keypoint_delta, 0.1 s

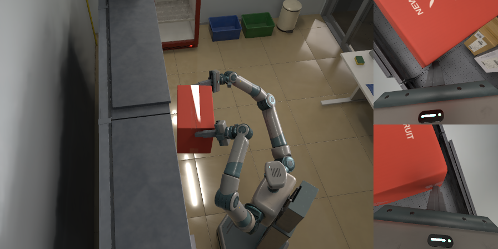R 64 1437 1259, -89 -14 -44, -8 -89 45, 0. L 77 1433 919, -88 42 21, 29 83 -47, 0. Camera 2930, 1 82 57, 100 -1 0

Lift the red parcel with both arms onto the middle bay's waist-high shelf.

R454543495502503496502502496 L465550526498497500498496499
